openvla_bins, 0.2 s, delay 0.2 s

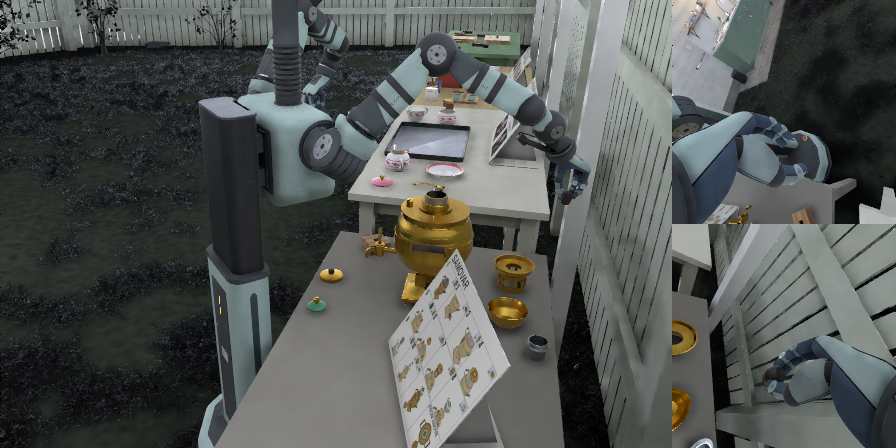R 539 -70 1409, -1 90 43, 93 -15 35, 18, tips 14 25 104, 19 56 105, 5 56 105, -8 36 47. L -71 -378 1995, 12 86 50, 84 -35 42, 35, tips 13 -15 104, 20 -63 105, 6 -63 106, -8 -33 55. Base. Camera 1611, 0 -90 -44

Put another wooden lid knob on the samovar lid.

118 119 145 127 103 115 11 127 128 128 128 128 128 128 128 128 128 128 128 128 128 128 128 128 128 112 128 128 128 128 128 128 128 128 128 128 128 128 128 128 128
